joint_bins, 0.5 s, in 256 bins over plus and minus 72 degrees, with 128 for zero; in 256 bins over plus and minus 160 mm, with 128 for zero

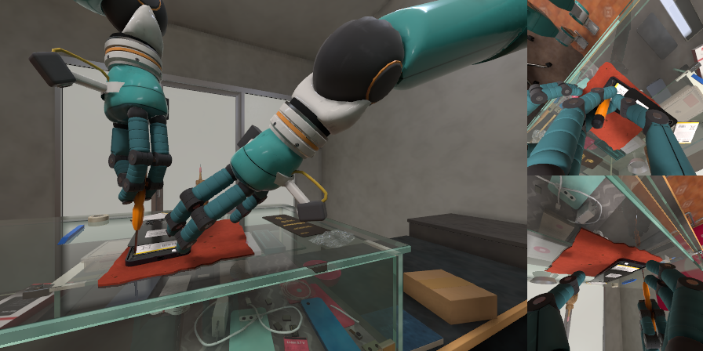R joints 113 71 -102 136 51 -41 -16, 439 -64 48, 56 46 -69, -64 77 0, 85, tips 0 -51 145, 12 51 147, -12 51 147. L joints 127 40 -103 84 -54 78 100, 464 33 95, -1 0 -100, 77 64 0, 0, tips 0 4 144, 12 -5 147, -12 -4 145. Torso joints 484. Base. Head -22 0. Camera 192 -34 113, 92 -38 0, -38 -92 0

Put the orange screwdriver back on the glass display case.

128 128 128 128 128 128 128 172 128 128 128 128 128 128 128 128 128 132 127 121 129 133 124 157 0 128 128 128 128 128 128 128 128 128 128 128 128 128 128 128
